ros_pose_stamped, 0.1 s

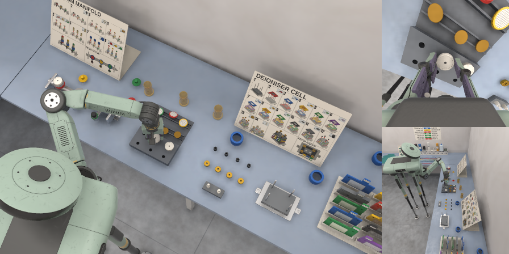R 558 -161 67, 0 0 -100, 27 -96 0, 38. Base. Camera -63 -516 1771, 38 12 -92, 25 -97 -2
pose: {position: {x: 0.5584, y: -0.1613, z: 0.0669}, orientation: {x: 0.991, y: 0.136, z: 0.001, w: 0.001}}
gripper: {position: 0.0383}
base: {forward: 0.0000, left: 0.0000, turn_left: 0.000}

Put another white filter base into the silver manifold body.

pose: {position: {x: 0.5653, y: -0.1380, z: 0.1029}, orientation: {x: 0.991, y: 0.137, z: 0.001, w: 0.000}}
gripper: {position: 0.0328}
base: {forward: -0.0002, left: -0.0001, turn_left: 0.000}
